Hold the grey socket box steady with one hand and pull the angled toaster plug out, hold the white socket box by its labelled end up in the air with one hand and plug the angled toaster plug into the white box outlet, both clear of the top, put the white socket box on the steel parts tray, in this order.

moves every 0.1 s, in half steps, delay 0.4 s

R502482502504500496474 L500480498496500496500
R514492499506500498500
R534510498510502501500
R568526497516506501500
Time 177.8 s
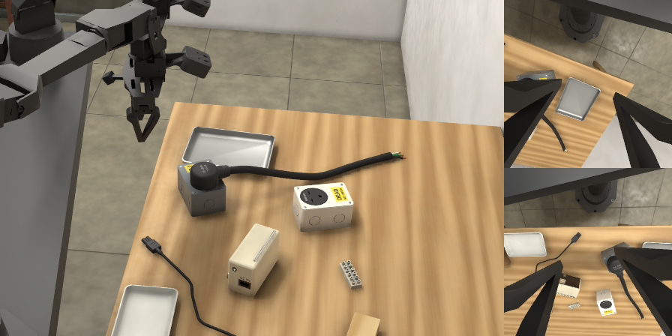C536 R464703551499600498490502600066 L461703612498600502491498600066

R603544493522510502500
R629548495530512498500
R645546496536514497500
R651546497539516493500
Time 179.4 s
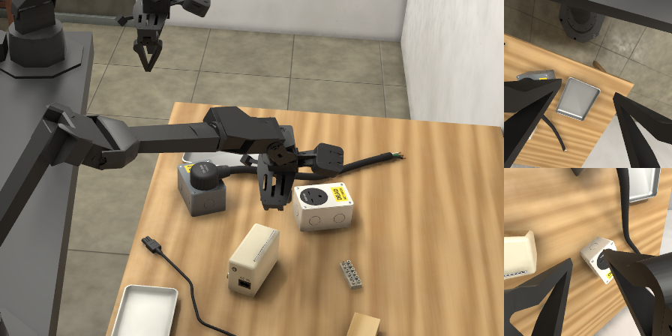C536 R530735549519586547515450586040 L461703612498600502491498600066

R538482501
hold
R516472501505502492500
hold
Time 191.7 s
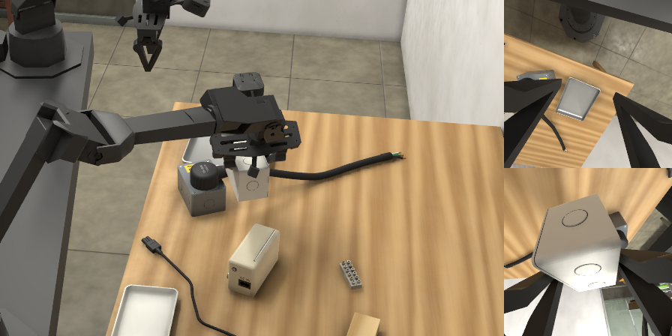C536 R508722555486585551403498477055 L461703612499600502491498600066

R415546476500412498500
R426560501500422498500
R436572522500440500500
R456562525500460500500
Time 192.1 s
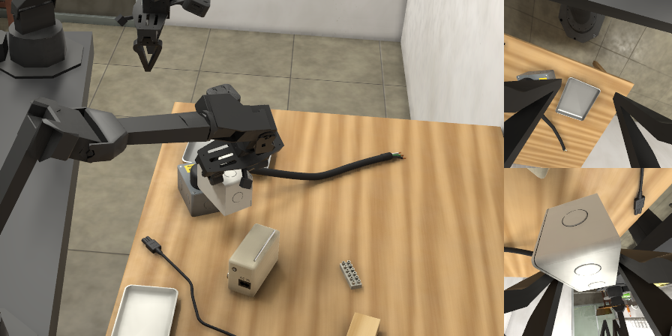C536 R498725548471585543415498448055 L461703612499600502491498600066

R475548520502476498500
R491534513
R499526510
R503518510
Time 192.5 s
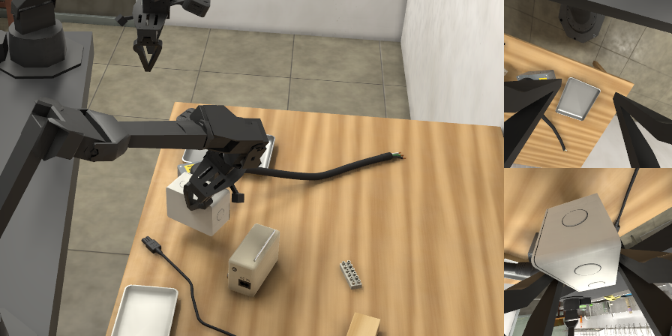C536 R486735545456586526445497417055 L461703612499600502491498600066

R501510510504498498500
R501502508
R500496506504498498511
R500494506
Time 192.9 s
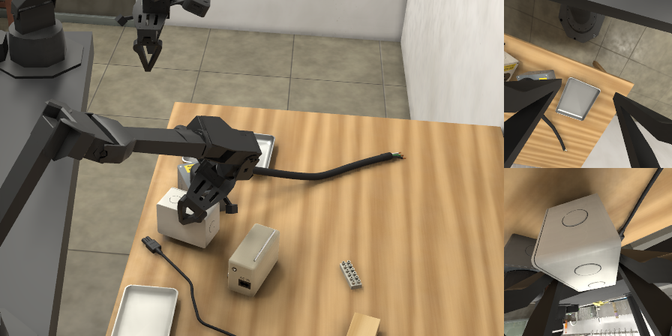C536 R483744546453586521453496412055 L461703612499600502491498600066

R498496506
R498494504502500500500
hold
hold
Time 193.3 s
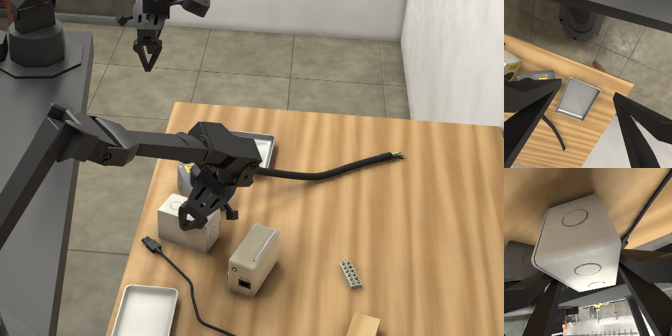C536 R483747546453586521454497412055 L461703612499600502491498600066

hold
hold
hold
R514466503504502496500
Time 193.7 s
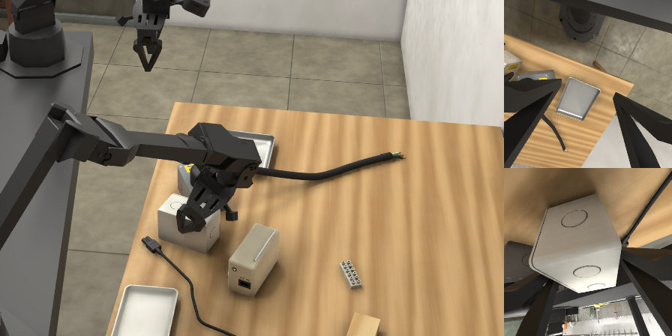C536 R483748546453586521454497412066 L461703612499600502491498600066

R528442500505502492500
R542420497505504490500
R551404494503508490500
R546400499495518490500
R533400510487530491500
R522410528475548490500
R511420541465564489500 L500484498
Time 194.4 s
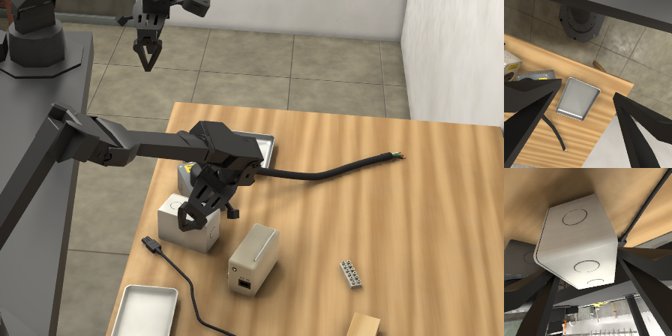C536 R484746546453586521454496411066 L461703612499600502491498600066

R504430550459576487500 L500494498503496492500
R502440554459582485500 L500508494509492487500
R504450552461586483500 L499524488518484471500
R506460551465586482500 L500538478527480454500
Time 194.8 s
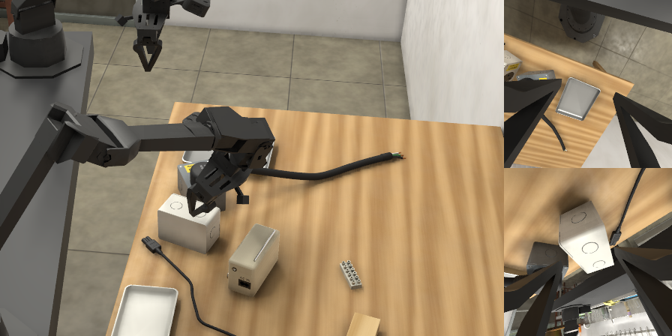C536 R490737545456588520440488421066 L461703612499600502491498600066

R509464549469588480500 L504548466533480432500
R509466549473590478500 L509552457534484416500
R508468551477594478500 L518552447529494408500
R508472553482596477500 L524548440521506405500
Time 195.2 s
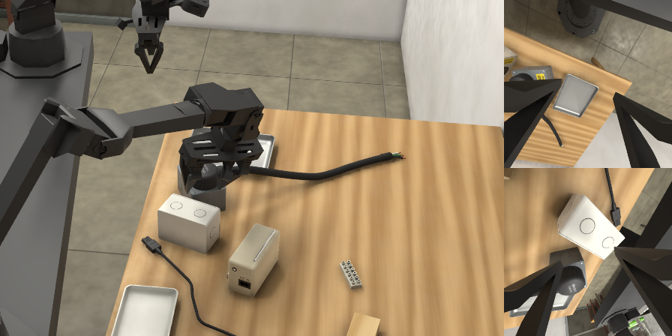C536 R489732552467594512412474461066 L462705612504600506486494599066

R508474555486598475500 L537548426511524405500
R506476557490596475500 L546550415503542406500
R504478554496592476500 L557552404494558415500
R504478550500586476500 L561552398491570429500
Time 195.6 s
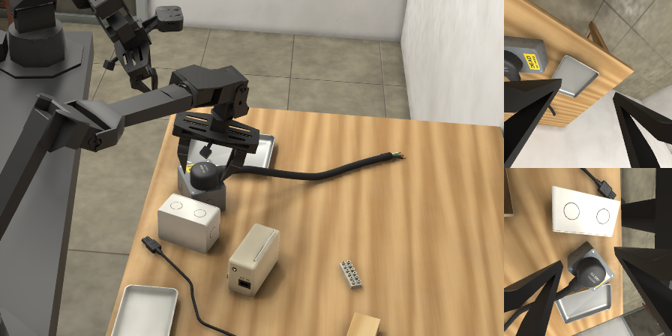C536 R490730558480598507403480515066 L463714607538588527469485594066

R507480545504576478500 L558552394490574447500
R507480539505562480500 L545550397493574463500
R508482533507546484500 L536538418496560478500
R506482526507532486500 L528524446499544488500
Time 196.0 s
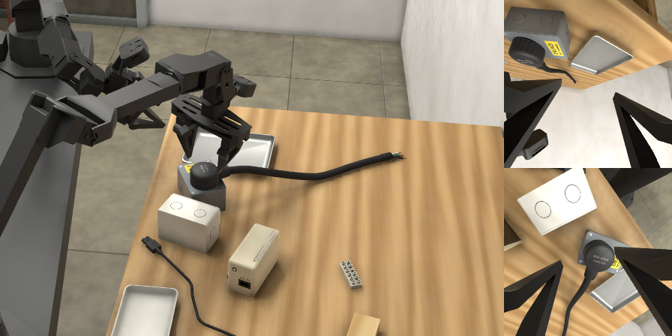C536 R490729565495600504425494566066 L469724595580557520479495598066

R507482521507520490500 L520508471
R505480514 L511496487498512496500
hold
hold
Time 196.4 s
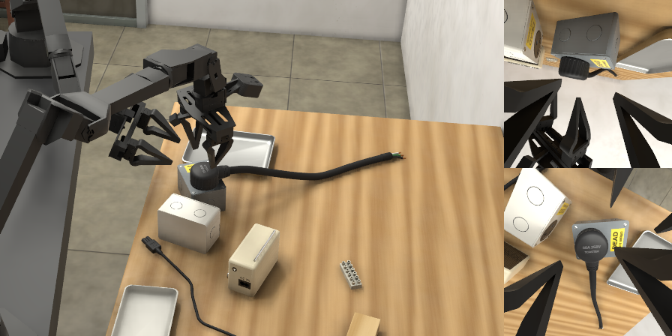C536 R490729571505600503456500590066 L476734580592537485516501599066

L504486498
hold
L506486498
R501486508504500496500 L515488493492500499500
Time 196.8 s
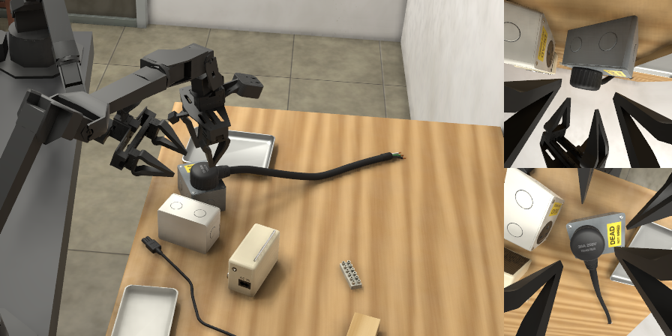C536 R491730572508600503464500593066 L478737576590535475526500596066

R499494508502500496500 L525492490488500499500
R498500506 L535494486486498499500
R494508506 L543492485486498497500
R492510505 L545492485
R494508506 L543492485
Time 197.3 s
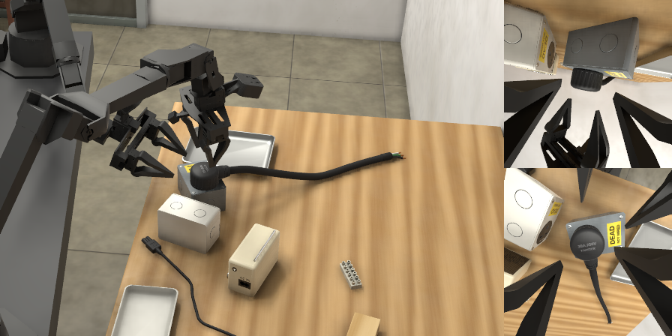C536 R491730572508600503464500593066 L478737576590536475527501596066

R494510506502500498500 L537496489496500498500
R496514506 L529504490498500500500
R498520506 L518518499500500502500
R500524506 L507534509502498506500
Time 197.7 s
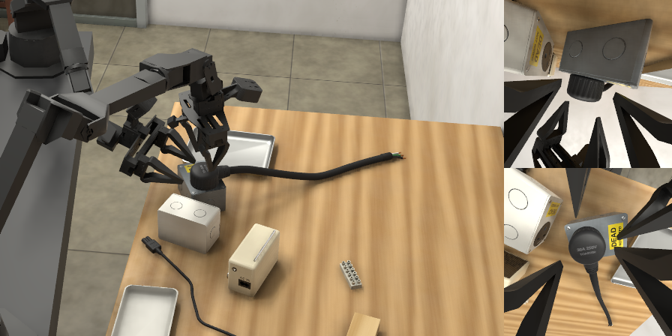C536 R490733572509600503464500593066 L483740575590535474526505596066

R500524506 L499552520505498508500
R500524504 L492570526509498513500
R500520504 L488588529511498517500
R500514504 L483604535515498519500
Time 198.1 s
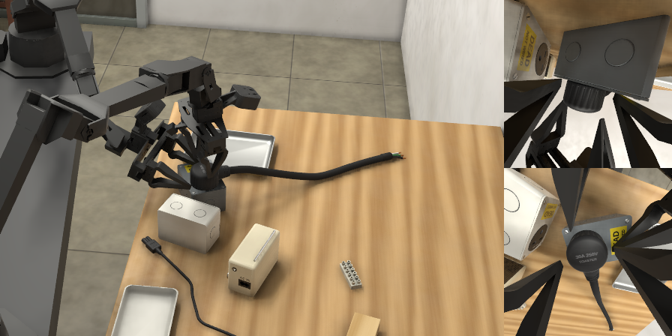C536 R490737572509600503464500593066 L486742574590535473526506596066

R500506506502500500500 L481618539516498523500
L477630540
L477632540518498525500
L475634540
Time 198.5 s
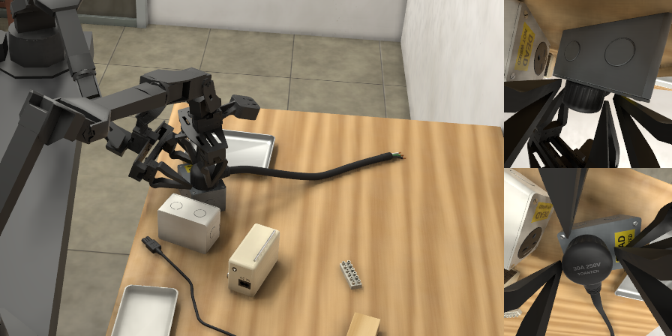C536 R490742572509600503464500593066 L487742574590535473526506596066

hold
R503482508504500496460
R503482508504500496460
R503482508504500496460
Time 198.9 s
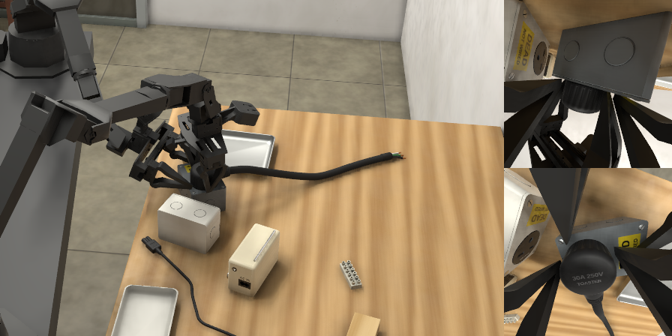C536 R489745572507600502464501593066 L487742574590535473527506596066

R503482508504500496490
R503482508504500496490
R503482508504500496490
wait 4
R511450517516500499500
R516416523526500500500
R520386525521500481500
R524362530515502463500
R526358530524502472500
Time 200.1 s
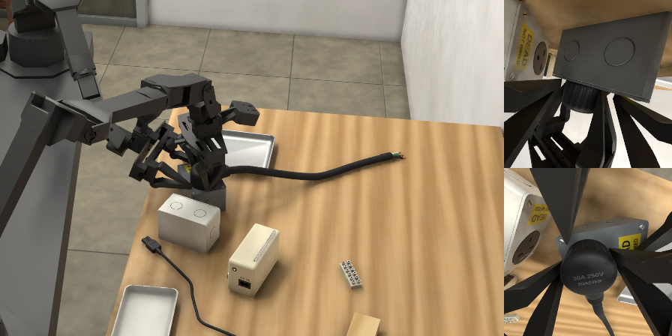C536 R490745572508600502464501593054 L487742574590535473527506596066

R528358530537500489500
R528358532531500482500
R526356532520502467500
R526356534524502474500
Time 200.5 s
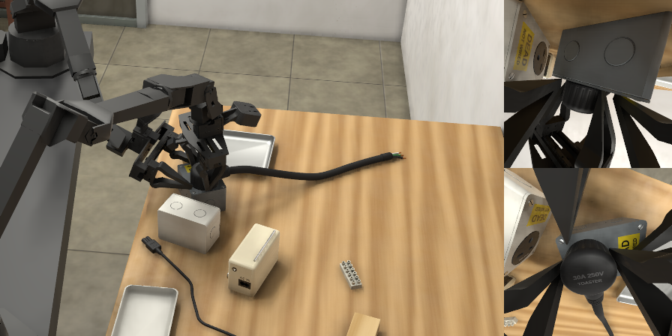C536 R489745572507600502464501593054 L487742574590535473527506596066

R526354534537500489500
R528354534531500482500
R526354534520502467500
R526354534526502474500
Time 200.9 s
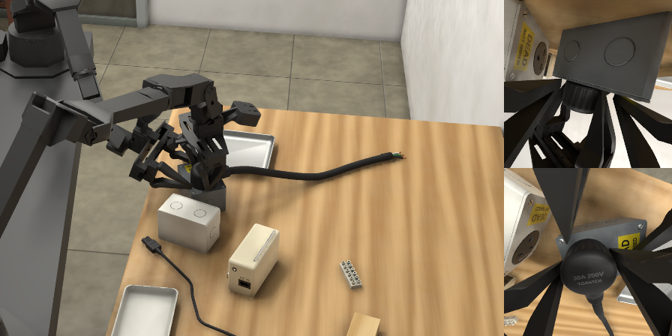C536 R490744572507600502464501593054 L487742574590535473527506596066

R528354534537500489500
R528356534531500482500
R526356534520502467500
R526356534526502474500
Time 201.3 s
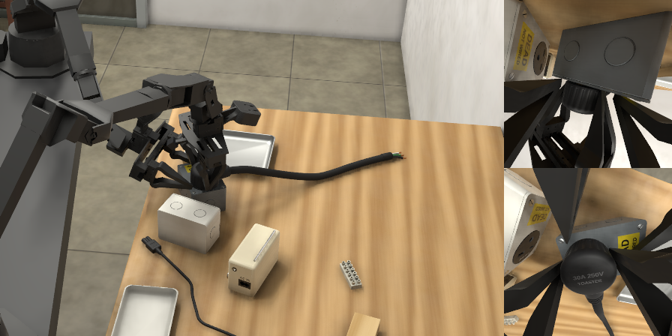C536 R489744572508600502464501593054 L487742574590535473527506596066

R528356532537500489500
R528356532531500482500
R526356532520502467500
R526356534526502474500
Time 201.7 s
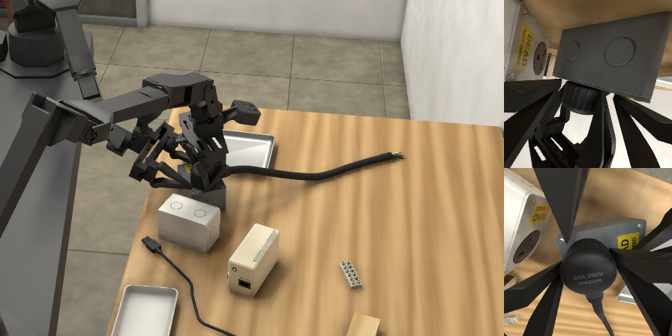C536 R490744572508600502464501593054 L487742574590535473527506596066

R528356532537500489500
R528356532531500482500
R526356532520502467500
R526356534526502474500
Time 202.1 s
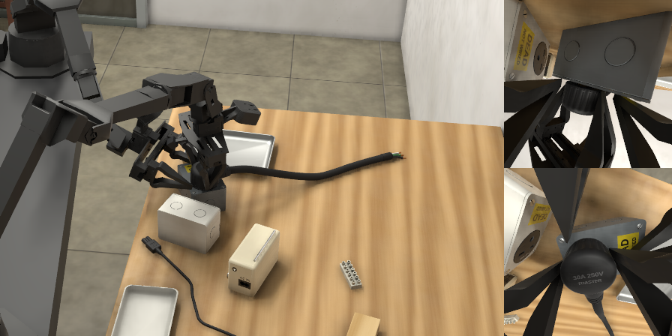C536 R490744572508600502464501593054 L487742574590535473527506596066

R526356532537500489500
R528356532533500482500
R526356534520502467500
R526356534526502474500
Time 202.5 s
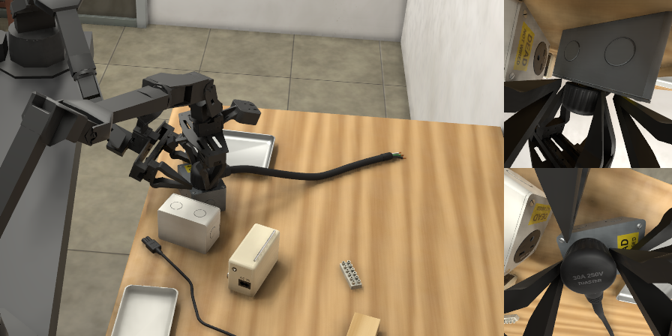C536 R489744572509600501464503593054 L487742574590535473527506596066

R526356534537500489500
R526356532533500482500
R526356534520502467500
R526356534526502474500
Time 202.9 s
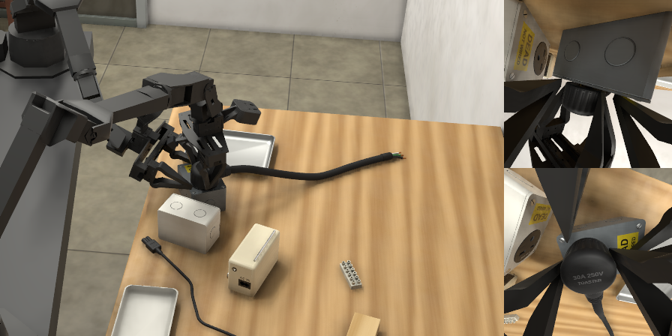C536 R490744572508600502464501593054 L487742574590535473527506596066

R526356532537500489500
R528356532533502482500
R526356532520502467500
R526356534526502474500
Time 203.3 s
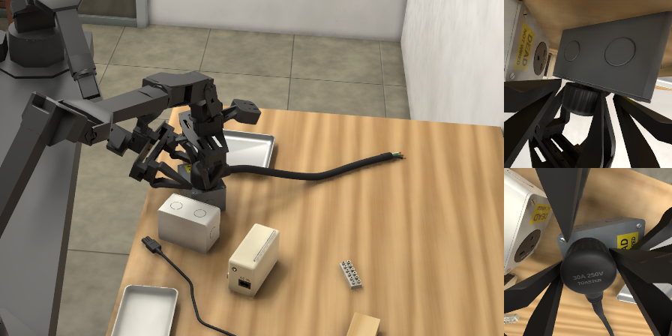C536 R490743572509600501464503593054 L487742574590535473527506596066

R526356532537500489500
R526356532533500482500
R526356532520502467500
R524354532526502474500
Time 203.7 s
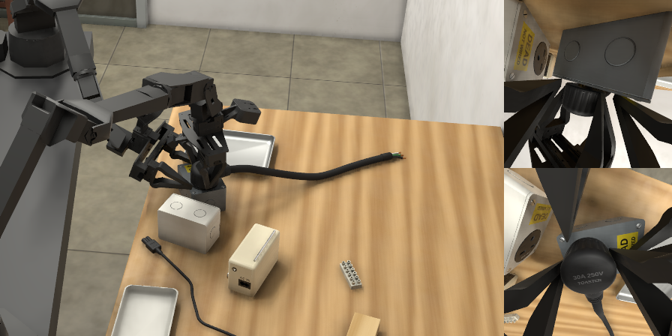C536 R490743572508600502464501593054 L487742574590535473527506596066

R526354532537500489500
R526356530533502482500
R526354532520502467500
R526354532526502474500
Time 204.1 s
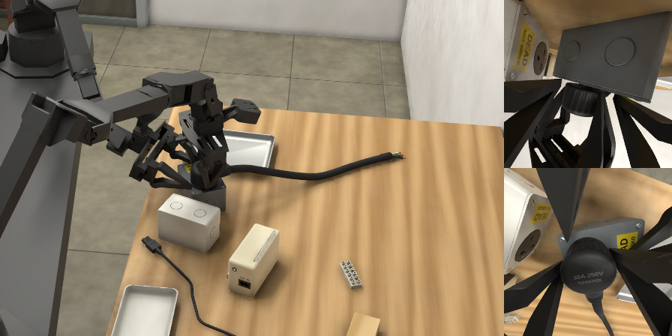C536 R490743572508600502464501593054 L487742574590535473527506596066

R526356530539500491500
R526354530541500491500
R526354532531502480500
R526352532524502472500
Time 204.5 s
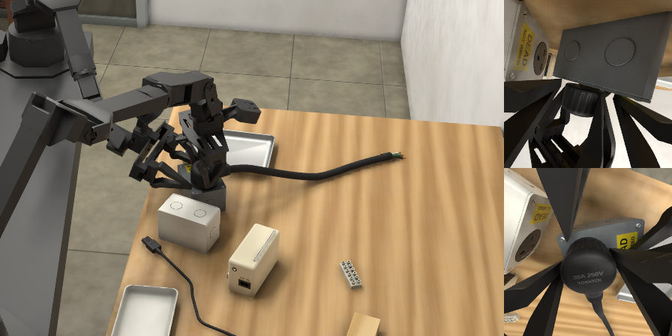C536 R490743572509600500464503593054 L487742574590535473527506596066

hold
hold
hold
R528354532535502484500
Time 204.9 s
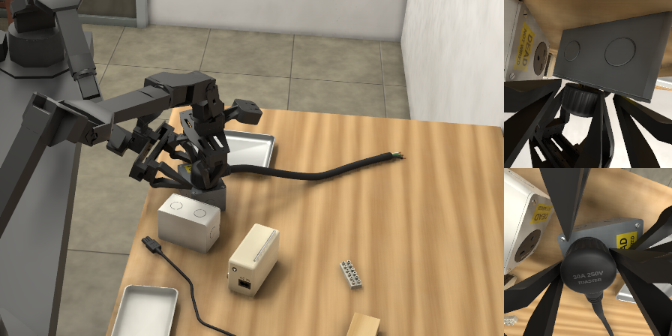C536 R490743572505600504463498593054 L487742574590535473527506596066

R528352532541500491500
R528352532530502476500
R526348532515502459500
R528348530524502468500
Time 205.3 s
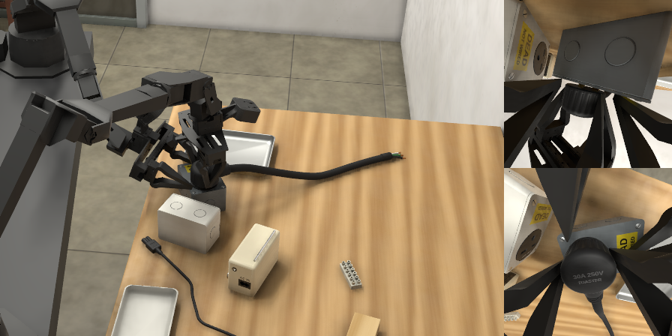C536 R490743572507600502463501593054 L487742574590535473527506596066

R528348530537500487500
R528348530533502482500
R526348532520502465500
R526348532526502472500
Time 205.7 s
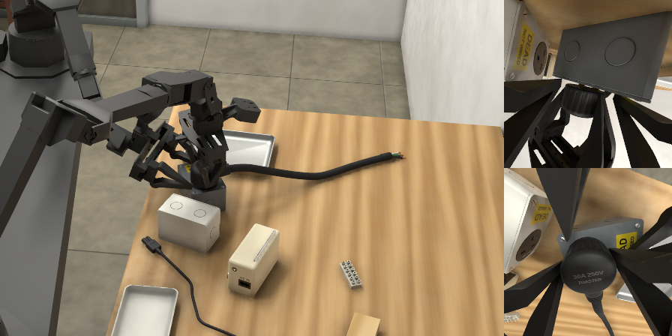C536 R490743572509600501463502593054 L487742574590535473527506596066

R528348532539500489500
R528348530533502482500
R526346532520502465500
R526346532526502472500
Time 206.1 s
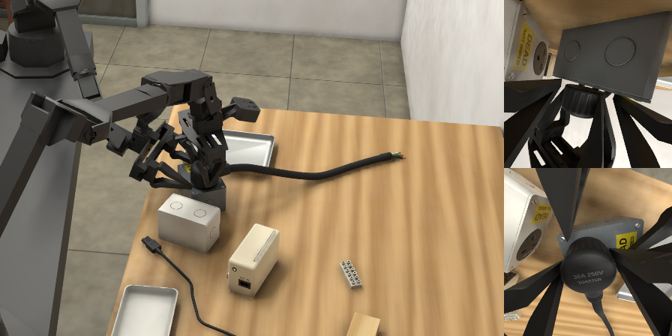C536 R490743572510600500463504593054 L487742574590535473527506596066

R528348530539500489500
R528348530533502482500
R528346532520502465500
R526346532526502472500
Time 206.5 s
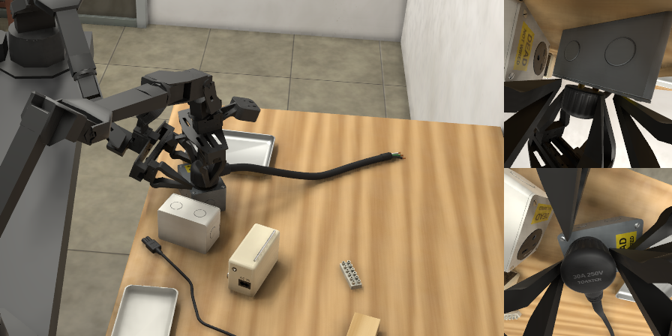C536 R490742572509600500464503593054 L487742574590535473527506596066

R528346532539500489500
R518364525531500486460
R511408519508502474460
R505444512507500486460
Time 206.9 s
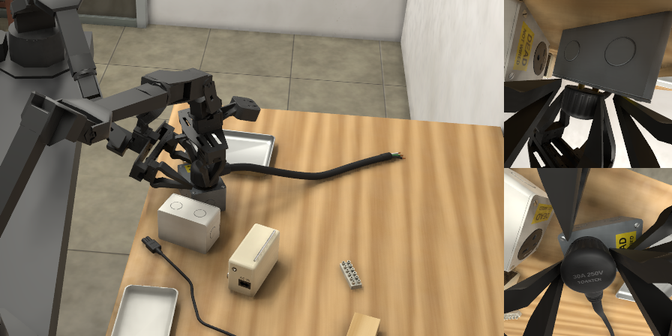C536 R491740573512599501464503593056 L487742574590535473527506596066

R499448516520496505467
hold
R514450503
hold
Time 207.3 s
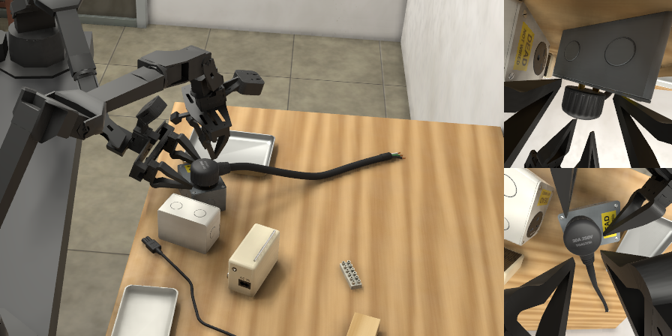C536 R493729574516598509465497594020 L487742574590535473527506596066

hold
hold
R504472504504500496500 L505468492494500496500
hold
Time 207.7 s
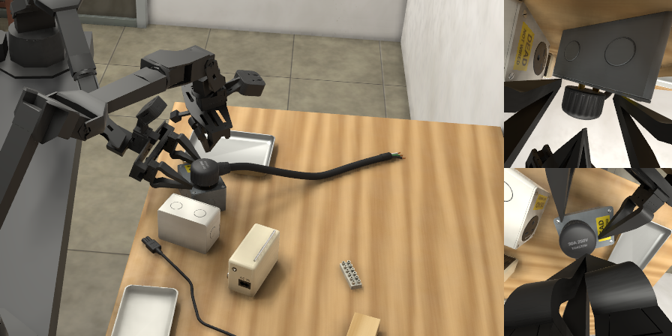C536 R492729575509599515464490593000 L487742574590535473527506596066

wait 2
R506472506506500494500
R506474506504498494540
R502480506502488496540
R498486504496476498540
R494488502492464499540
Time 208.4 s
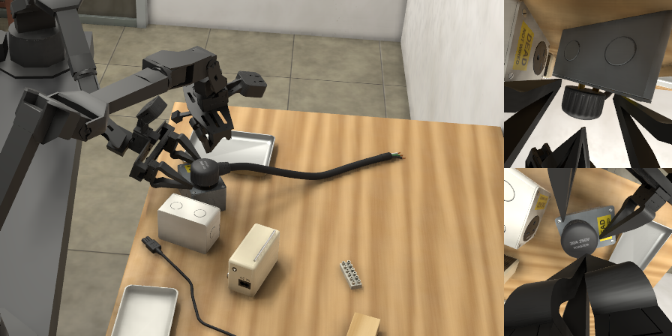C536 R492729575509599514464490593000 L487742574590535473527506596066

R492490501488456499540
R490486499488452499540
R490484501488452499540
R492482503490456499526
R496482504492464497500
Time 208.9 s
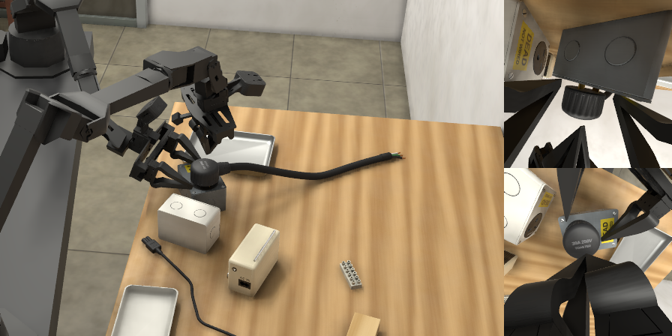C536 R492730574507599512455492589000 L487742574590535473527506596066

R498480506496476498500
hold
hold
L503470492
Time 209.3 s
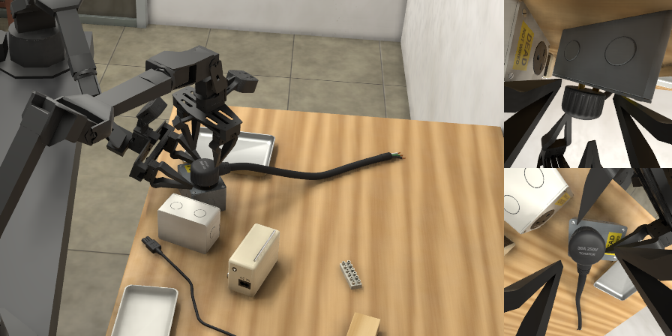C536 R490731573503600505434499575066 L487742574590535473527506596066

R502482506 L500476494496500498500
R502488504 L498486496498500500500
R502502502 L496498498500500502500
R500518500502498498500 L494514502502500504500
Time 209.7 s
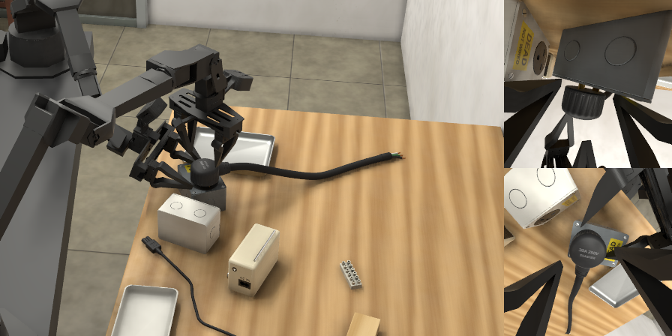C536 R490731572502600501427501568066 L487742574590535473527506596066

R502522500 L491536507506500506500
R502522502 L487556513509500511500
R502522504 L483574519511500513500
R502522506 L480588523513500517500
R502516506 L476604528515500519500
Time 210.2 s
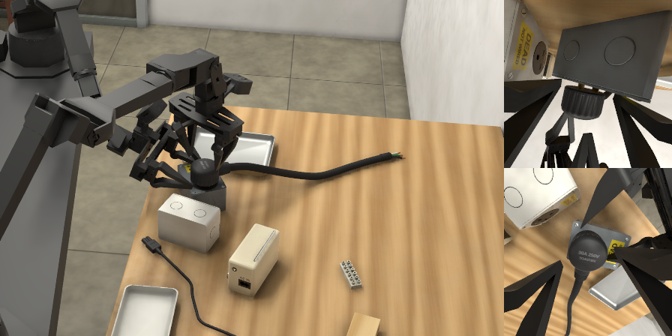C536 R490734572502600502427501568066 L487742574590535473526506596066

R502508506502500498460 L474616532517500521500
R502500506502500498460 L471624536518500523500
R502494506502500498460 L469630538
R500494506502500498490
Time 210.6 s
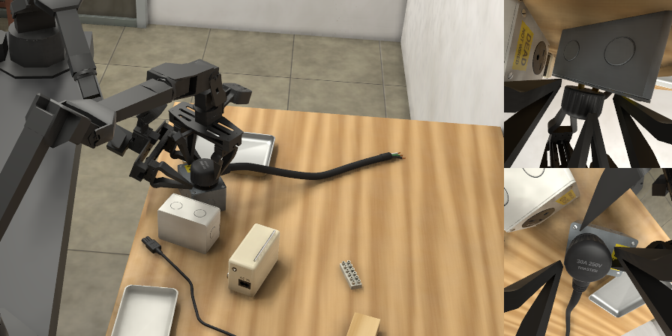C536 R490739572502600502427501568066 L487742574590535473526506596066

R500494506502500498490
R500494506502500498490
hold
hold
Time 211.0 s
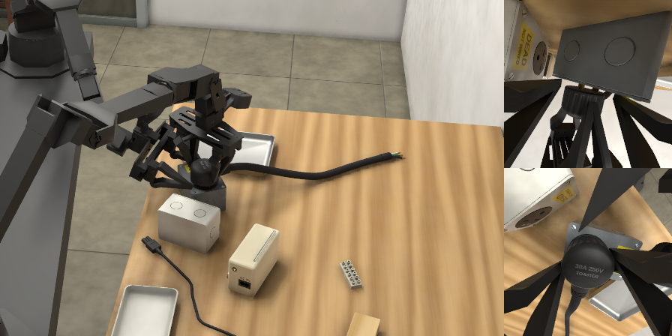C536 R490741572502600502427501568054 L487742574590535473527506596066

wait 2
R511450515516500501500
R519410521526498500500
R522382530521500481500
R522360536513502463500
R524356536522502469500
R528360534537500489500
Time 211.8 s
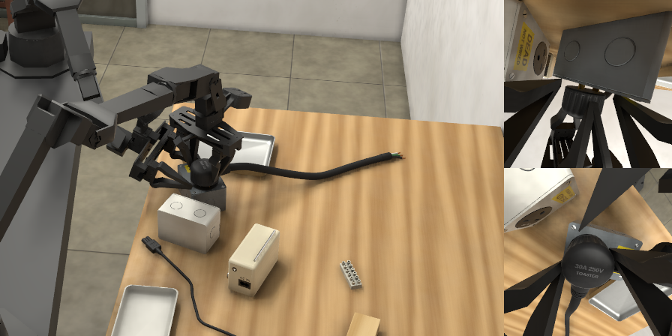C536 R490741572502600502427500568054 L487742574590534473527506596066

R524368528531500484500
R520370527518500469500
R518376523522500475500
R511402517528498496500
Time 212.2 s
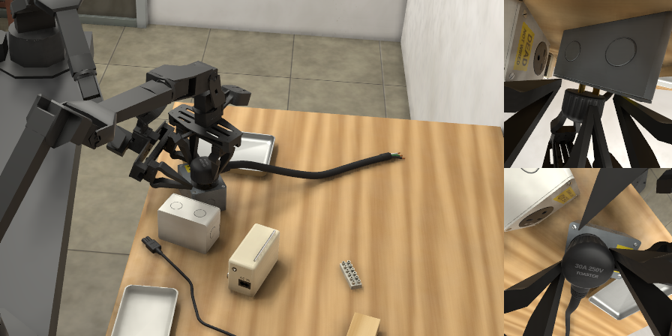C536 R490739573505600500426504568054 L487742574590534473527506596066

R507432511516500495500
R512438503501502480500
R512438501507502486500
R505438510520498501500
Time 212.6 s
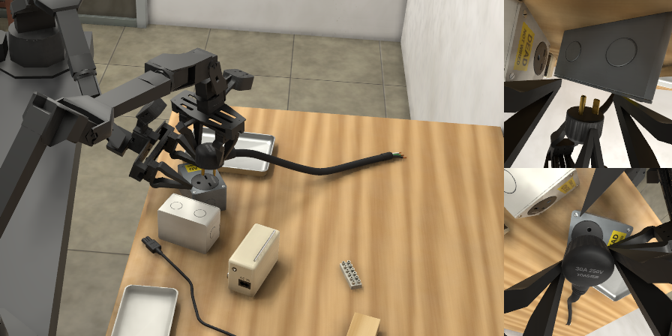C536 R492731575509599506427502568054 L487742574590534473527506596066

R501436514514498495500
R507436509501502480500
R512436505507502486500
R505438512520498501500
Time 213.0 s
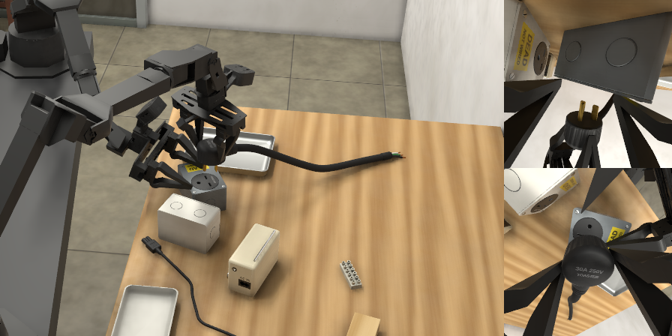C536 R493730574510599507427502568054 L487742574590534473527506596066

R503440512516498495500
R512440507503502480500
R512440505507502486500
R503438508520498503500
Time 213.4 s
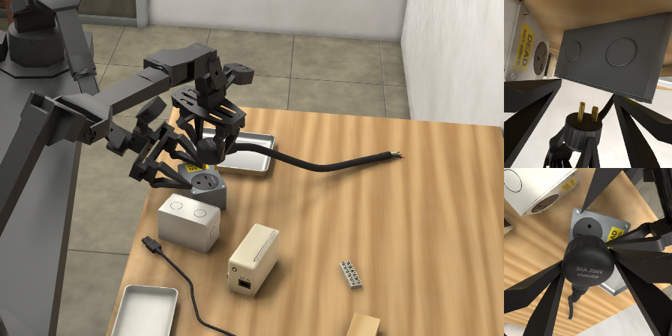C536 R493729574510599507427503569054 L487742574590534473527506596066

R501438510514498497500
R508438505501502480500
R512438503507502486500
R505436508520498501500
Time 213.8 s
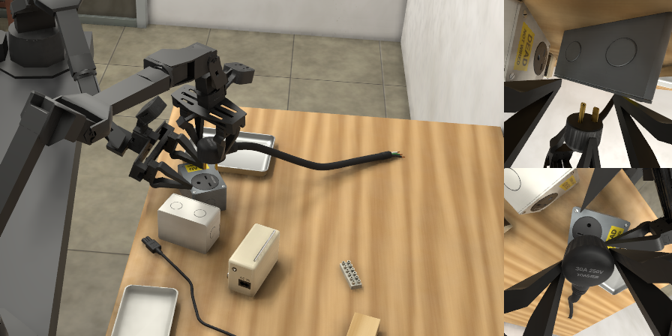C536 R493729574510599507427502569054 L487742574590534473527506596066

R501436512514498495500
R510434507503502480500
R512434505507502486500
R505434512520498501500
